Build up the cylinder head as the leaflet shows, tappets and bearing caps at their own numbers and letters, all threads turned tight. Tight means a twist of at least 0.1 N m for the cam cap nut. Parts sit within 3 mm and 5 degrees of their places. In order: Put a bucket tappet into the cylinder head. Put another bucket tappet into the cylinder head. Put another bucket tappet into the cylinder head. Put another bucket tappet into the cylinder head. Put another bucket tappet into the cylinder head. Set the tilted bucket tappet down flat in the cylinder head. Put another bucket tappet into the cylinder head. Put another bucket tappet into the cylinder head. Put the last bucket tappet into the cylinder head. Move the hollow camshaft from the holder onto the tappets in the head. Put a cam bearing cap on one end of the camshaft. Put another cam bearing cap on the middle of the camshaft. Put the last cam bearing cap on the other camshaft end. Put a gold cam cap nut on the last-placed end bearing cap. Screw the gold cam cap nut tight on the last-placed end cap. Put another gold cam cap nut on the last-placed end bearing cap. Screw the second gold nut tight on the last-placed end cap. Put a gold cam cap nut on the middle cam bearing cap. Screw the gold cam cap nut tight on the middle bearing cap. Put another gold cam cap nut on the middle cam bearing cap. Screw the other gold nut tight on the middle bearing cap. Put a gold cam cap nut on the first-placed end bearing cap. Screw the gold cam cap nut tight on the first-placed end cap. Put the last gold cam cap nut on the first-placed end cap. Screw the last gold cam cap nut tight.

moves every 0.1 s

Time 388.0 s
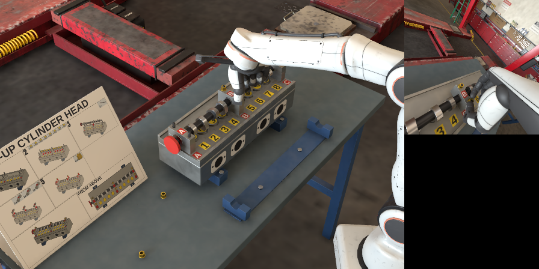C542 R532743557500600501520499598004t526547655i526581656m509563598r486559587l469557579e607654458

Rt498496500i502504500
Rt492499500i507501500
Rt488503500i511496500
Rt487506500i510494500
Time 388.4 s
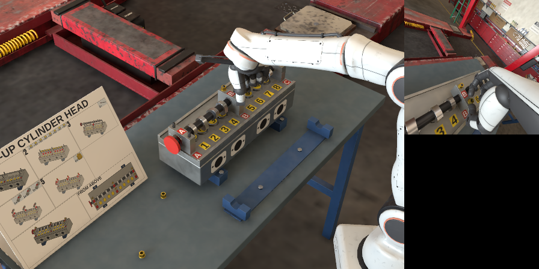C542 R532743557500600501520499598006t518545655i533583657m509563598r486559587l469557579e606654458

Rt493507499i505494499
Rt500507499i499494499
Rt506508498i496492497
Rt507508498i495492497
